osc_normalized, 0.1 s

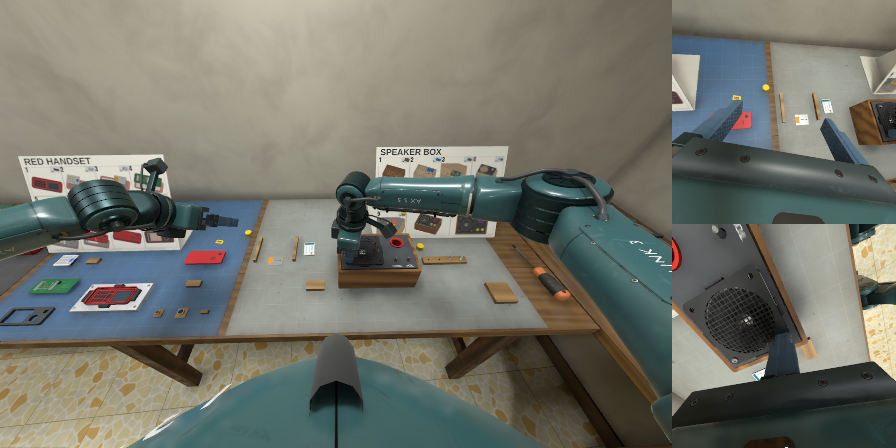R 482 -34 105, -1 1 -100, -98 20 2, 0. L 509 297 218, 68 -19 -71, -25 -97 3, 110. Base. Head 0 43. Camera 112 0 570, 73 0 -68, 0 -100 0

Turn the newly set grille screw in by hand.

[0.000, -0.001, 0.006, 0.001, -0.002, -0.010, 0.69, 0.000, 0.000, 0.000, 0.000, 0.000, 0.000, -1.00, 0.000, 0.000, 0.000, 0.000, 0.000]
